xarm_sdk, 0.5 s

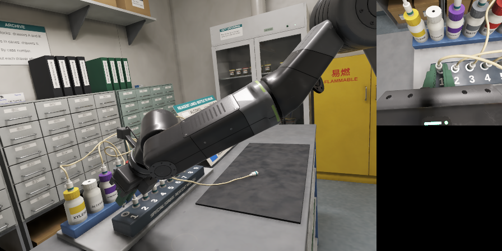R 762 185 99, 66 0 -75, -1 -100 -1, 14. Base. Camera 331 519 356, 53 -82 -19, -85 -52 -13
arm.set_servo_cartesian([762.0, 185.4, 98.6, -179.0, -41.5, -1.5])
arm.set_gripper_position(105)
base.move(0.0, 0.0, 0.0)

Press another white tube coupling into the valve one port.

arm.set_servo_cartesian([764.0, 184.5, 96.6, -179.9, -42.3, -0.3])
arm.set_gripper_position(0)
base.move(-0.2, -0.2, 0.0)
